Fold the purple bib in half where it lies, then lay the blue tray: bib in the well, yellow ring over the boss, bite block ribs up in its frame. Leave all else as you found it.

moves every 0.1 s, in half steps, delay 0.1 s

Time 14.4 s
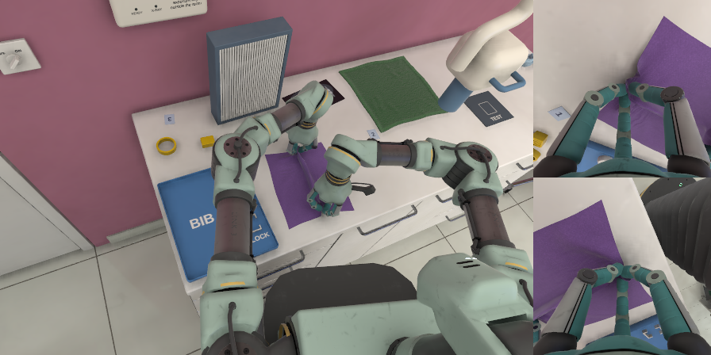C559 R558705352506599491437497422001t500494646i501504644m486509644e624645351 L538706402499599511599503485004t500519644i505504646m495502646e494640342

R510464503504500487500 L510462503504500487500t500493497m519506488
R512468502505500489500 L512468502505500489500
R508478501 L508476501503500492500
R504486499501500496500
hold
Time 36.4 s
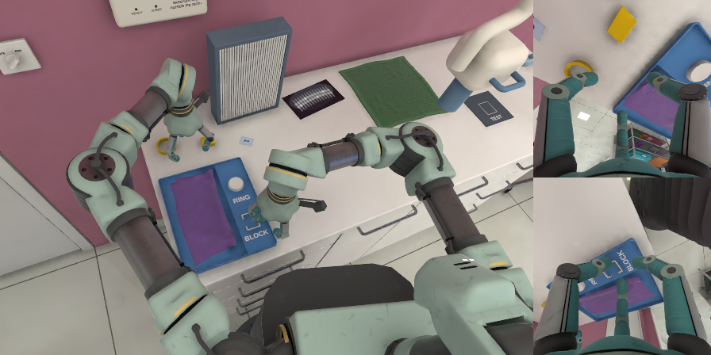C559 R522686333499600500439500421035t500475646i522513647m478513647e589633351 L458692390501600499600499497078t500547647i541477647m459476646e441628321

R662482548 L426528547502490502500
R662484546 L448524529502492502500
R660484549 L472514514
R660484549 L488506504
R658484549
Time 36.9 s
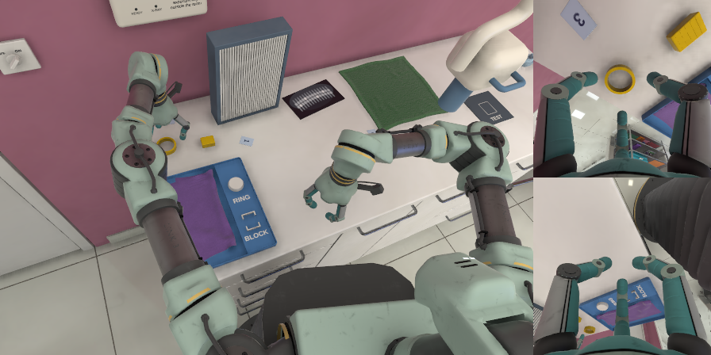C559 R554683344499600500439500421035t500475646i522513647m478513647e624630351 L442698400501600500600499505079t500548647i541476647m458476646e453633330

R656484547
R645486543
R626490537
R599494529
R569496521
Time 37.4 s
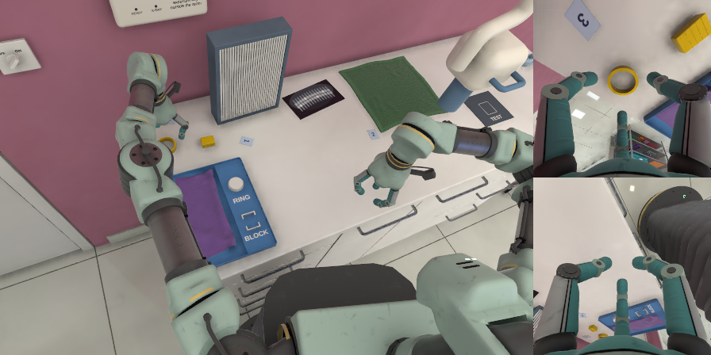C559 R585681353499600500439500420035t500475646i522513647m478513647e654627340 L442698401500600500600500505079t500548647i541476647m458476646e454634331

R540498511
hold
hold
hold
hold
hold
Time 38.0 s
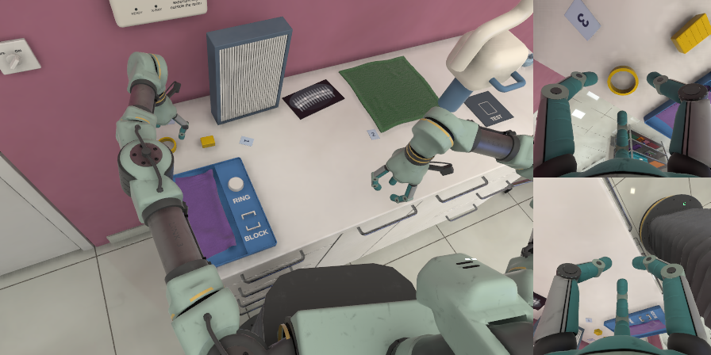C559 R594681356500600500439500421035t500475646i522513647m478513647e661626335 L442698401500600500600500505079t500548647i541476647m458476646e455634331

L501496492
R498498498 L501496490
hold
hold
L503498492
hold
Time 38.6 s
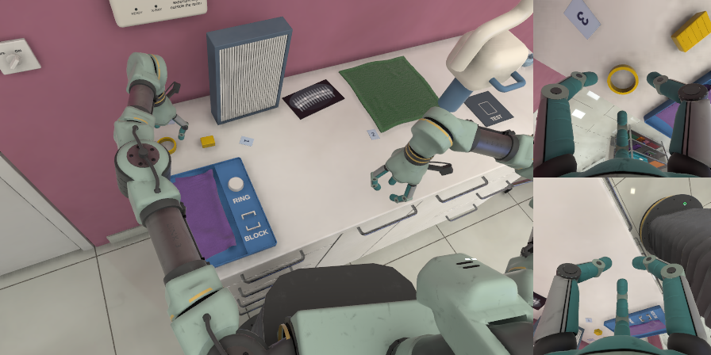C559 R594681356500600500439500421035t500475646i522513647m478513647e661626335 L442698400500600500600500505079t500548647i541476647m458476646e453633330

hold
L503508494
L503518494502500502500
L503534494504500501500
L503544494506500503500
